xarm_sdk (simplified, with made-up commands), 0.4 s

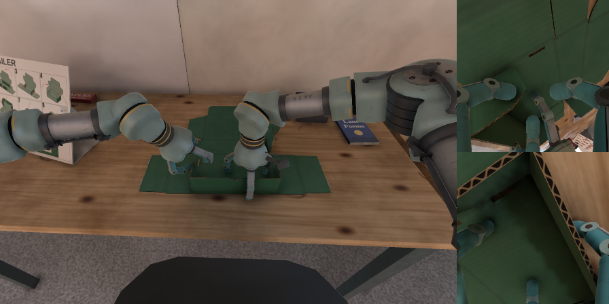R 510 -42 15, 1 0 -100, -52 86 0, 111, tips 0 -63 146, 51 29 147, -59 33 145. L 535 104 69, 33 -42 -85, 94 20 26, 46, tips 0 31 133, 27 -15 133, -27 -15 132. Base. Head 2 45. Camera 103 4 527, 71 2 -70, 3 -100 0
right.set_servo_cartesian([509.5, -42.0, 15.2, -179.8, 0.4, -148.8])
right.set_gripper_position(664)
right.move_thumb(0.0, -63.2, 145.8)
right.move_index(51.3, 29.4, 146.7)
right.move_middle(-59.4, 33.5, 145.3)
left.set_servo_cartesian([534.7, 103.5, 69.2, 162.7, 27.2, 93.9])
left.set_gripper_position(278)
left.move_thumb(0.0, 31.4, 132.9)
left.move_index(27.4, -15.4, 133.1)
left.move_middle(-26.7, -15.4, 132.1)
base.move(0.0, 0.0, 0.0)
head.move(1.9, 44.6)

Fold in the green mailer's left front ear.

right.set_servo_cartesian([505.2, -44.3, -1.8, -181.0, -2.0, -148.4])
right.set_gripper_position(574)
right.move_thumb(0.0, -60.2, 147.0)
right.move_index(51.4, 29.3, 146.8)
right.move_middle(-54.7, 31.4, 147.3)
left.set_servo_cartesian([516.0, 72.0, 73.4, 162.7, 27.3, 74.4])
left.set_gripper_position(272)
left.move_thumb(0.0, 31.5, 132.9)
left.move_index(25.3, -15.5, 132.9)
left.move_middle(-27.0, -15.4, 132.2)
base.move(0.0, 0.1, 0.0)
head.move(1.8, 44.5)
